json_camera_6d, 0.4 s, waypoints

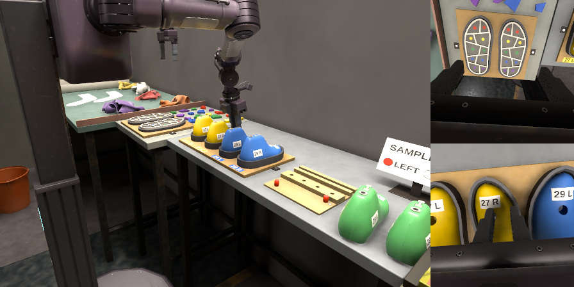R 85 -67 1181, 17 87 46, 59 28 -76, 23. L -220 -405 1373, 0 94 35, 59 28 -76, 110. Base. Camera 430, 0 -94 -35
{"right": {"position": [0.085, -0.067, 1.181], "rotation": [0.787, -0.403, 0.467, 0.592, 0.280, -0.756], "gripper": 0.023}, "left": {"position": [-0.220, -0.405, 1.373], "rotation": [0.809, -0.208, 0.549, 0.587, 0.282, -0.759], "gripper": 0.110}, "base": [0.000, 0.000, 0.000]}

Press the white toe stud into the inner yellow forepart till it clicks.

{"right": {"position": [0.085, -0.049, 1.186], "rotation": [0.787, -0.402, 0.468, 0.593, 0.281, -0.755], "gripper": 0.023}, "left": {"position": [-0.220, -0.405, 1.372], "rotation": [0.809, -0.208, 0.549, 0.587, 0.283, -0.758], "gripper": 0.110}, "base": [0.000, 0.000, 0.000]}
